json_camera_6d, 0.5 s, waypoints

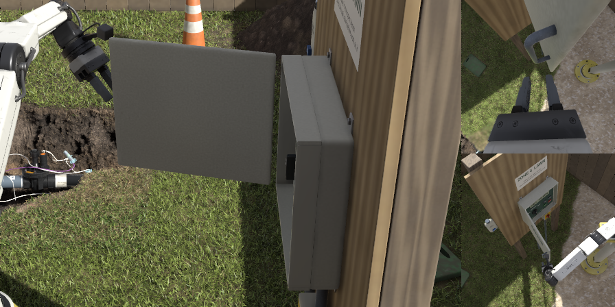R -243 -125 1562, 59 80 11, -46 44 -77, 25. Camera 1822, 1 -86 -50
{"arm": {"position": [-0.243, -0.125, 1.562], "rotation": [0.664, -0.406, -0.628, -0.457, 0.445, -0.770], "gripper": 0.025}}

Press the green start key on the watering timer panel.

{"arm": {"position": [-0.272, -0.097, 1.511], "rotation": [0.725, -0.483, -0.490, -0.242, 0.488, -0.839], "gripper": 0.000}}
